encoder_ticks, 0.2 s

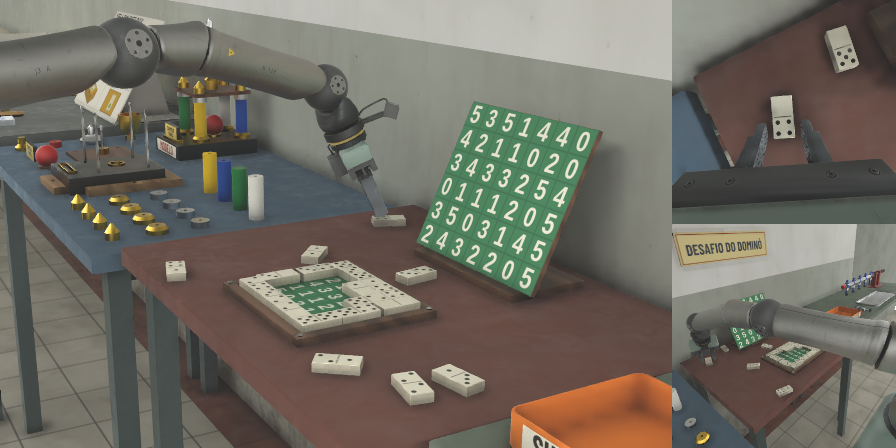R joints -18 78 -22 33 9 51 35, 838 120 35, 38 -15 -91, -38 -93 0, 40. Torso joints 502. Base. Camera -4 -1277 475, 46 84 -28, 88 -48 0
1841,2933,1796,2422,2147,2630,2443,40,502,0,0,2048

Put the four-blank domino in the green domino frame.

1842,2942,1798,2424,2147,2618,2439,40,502,0,0,2048
